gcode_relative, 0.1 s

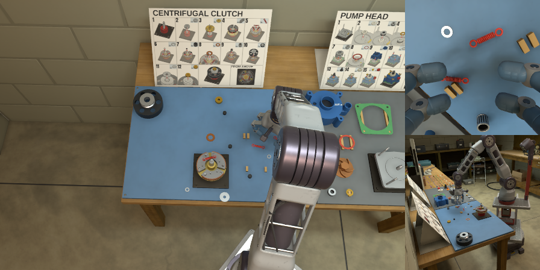R 538 -410 56, 0 1 -100, 100 6 0, 47, tips 18 -31 131, 18 31 130, -18 31 131, -18 -31 131. Base. Camera 400 123 1199, 26 -31 -92, -77 -64 0

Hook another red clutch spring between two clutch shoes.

G91 G1 X-8.3 Y-14.3 Z-9.3 A-0.2 B0.0 C-2.9 S46.7
